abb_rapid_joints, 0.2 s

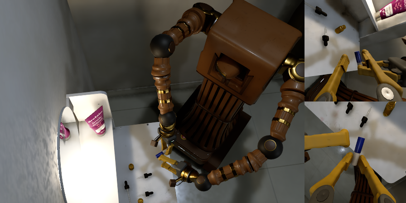R joints 116 2 29 91 118 16 -94, 542 -40 121, 28 26 -92, -32 -88 -34, 14. L joints 76 17 76 49 -15 -48 -18, 597 -15 131, 4 -90 -44, -16 -44 88, 36. Torso joints 386. Camera 919 124 1475, -35 -24 -90, -61 80 2
T_ROB_R: MoveAbsJ [116.0,2.3,29.0,90.7,118.3,16.0,-93.6], vmax, fine, tool0;
T_ROB_R: g_MoveTo 14.4;
T_ROB_L: MoveAbsJ [76.4,16.5,76.3,49.3,-15.0,-48.3,-18.1], vmax, fine, tool0;
T_ROB_L: g_MoveTo 36.1;
Set_torso [386.1];

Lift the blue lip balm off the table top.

T_ROB_R: MoveAbsJ [116.0,2.3,28.9,90.7,118.3,16.0,-93.6], vmax, fine, tool0;
T_ROB_R: g_MoveTo 0.0;
T_ROB_L: MoveAbsJ [75.4,14.9,76.5,49.4,-14.9,-46.7,-19.1], vmax, fine, tool0;
